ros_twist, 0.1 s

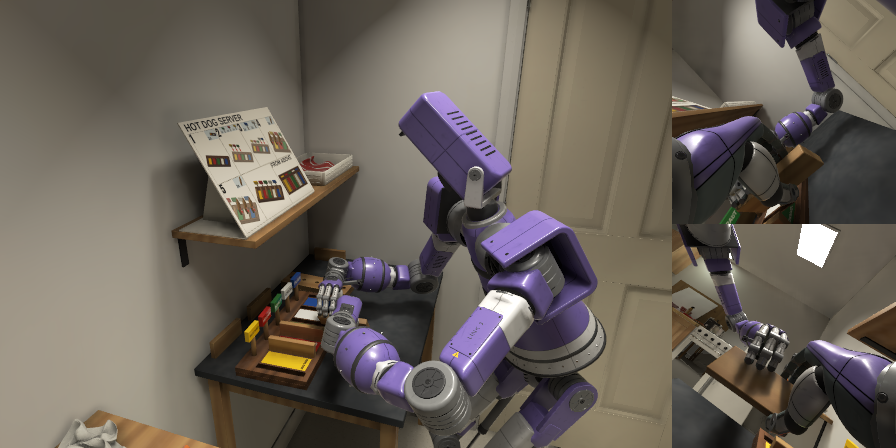R 438 -135 134, 20 77 -61, 16 59 79, 50, tips 16 13 124, 21 78 125, 4 77 126, -13 75 121. L 385 -99 139, -5 -62 -78, 31 73 -60, 37, tips 15 -21 124, 21 -73 125, 4 -73 126, -13 -74 122. Base. Camera 523 907 792, -9 -94 -34, -99 11 -2

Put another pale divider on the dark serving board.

right_twist: {linear: {x: 0.000, y: 0.000, z: 0.000}, angular: {x: 0.00, y: 0.00, z: 0.00}}
right_gripper: {position: 0.035}
right_thumb: {thumb_x: 0.000, thumb_y: 0.000, thumb_z: 0.000}
right_index: {index_x: 0.000, index_y: 0.000, index_z: 0.000}
right_middle: {middle_x: 0.000, middle_y: 0.000, middle_z: 0.000}
right_ring: {ring_x: 0.000, ring_y: 0.000, ring_z: 0.000}
left_twist: {linear: {x: 0.000, y: 0.000, z: 0.000}, angular: {x: 0.00, y: 0.00, z: 0.00}}
left_gripper: {position: 0.028}
left_thumb: {thumb_x: 0.000, thumb_y: -0.040, thumb_z: 0.000}
left_index: {index_x: 0.000, index_y: 0.040, index_z: 0.000}
left_middle: {middle_x: 0.000, middle_y: 0.040, middle_z: 0.000}
left_ring: {ring_x: 0.000, ring_y: 0.040, ring_z: 0.000}
cmd_vel: {linear: {x: 0.000, y: 0.000}, angular: {z: 0.00}}
